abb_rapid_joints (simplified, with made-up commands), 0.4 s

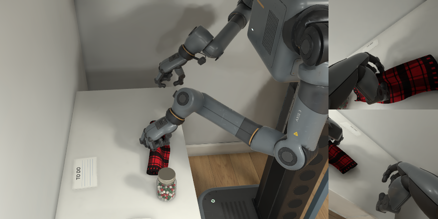R joints -18 55 -39 139 -8 -66 63, 370 -198 106, 1 -1 -100, 100 -1 1, 16, tips 17 24 108, 26 69 109, 6 44 75, -13 41 66. L joints -1 13 -52 100 -27 -75 70, 443 38 18, 0 0 -100, -97 -23 0, 9, tips 16 -27 108, 25 -61 109, 6 -44 65, -13 -41 57. Torso joints 753. Camera 507 854 857, -9 -77 -63, -99 10 1
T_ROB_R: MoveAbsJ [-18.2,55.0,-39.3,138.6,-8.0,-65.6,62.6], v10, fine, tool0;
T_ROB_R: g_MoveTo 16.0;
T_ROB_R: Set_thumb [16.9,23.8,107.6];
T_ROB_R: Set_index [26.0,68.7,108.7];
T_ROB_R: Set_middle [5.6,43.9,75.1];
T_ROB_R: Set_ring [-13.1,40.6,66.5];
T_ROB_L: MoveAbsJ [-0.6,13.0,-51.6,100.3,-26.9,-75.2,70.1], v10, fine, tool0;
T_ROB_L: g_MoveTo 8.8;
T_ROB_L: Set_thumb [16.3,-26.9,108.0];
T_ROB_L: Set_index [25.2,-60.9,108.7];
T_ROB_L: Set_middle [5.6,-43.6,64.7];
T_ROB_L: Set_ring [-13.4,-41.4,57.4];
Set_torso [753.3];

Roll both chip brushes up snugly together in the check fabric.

T_ROB_R: g_MoveTo 16.2;
T_ROB_R: Set_thumb [17.0,23.6,107.6];
T_ROB_R: Set_index [25.7,68.8,108.7];
T_ROB_R: Set_middle [5.6,43.8,75.4];
T_ROB_R: Set_ring [-13.2,40.6,66.6];
T_ROB_L: MoveAbsJ [4.4,12.5,-49.8,101.5,-22.5,-79.4,67.3], v150, fine, tool0;
T_ROB_L: g_MoveTo 0.0;
T_ROB_L: Set_thumb [17.3,-30.2,106.2];
T_ROB_L: Set_index [24.2,-56.5,107.2];
T_ROB_L: Set_middle [5.6,-44.6,63.6];
T_ROB_L: Set_ring [-13.5,-42.8,56.6];
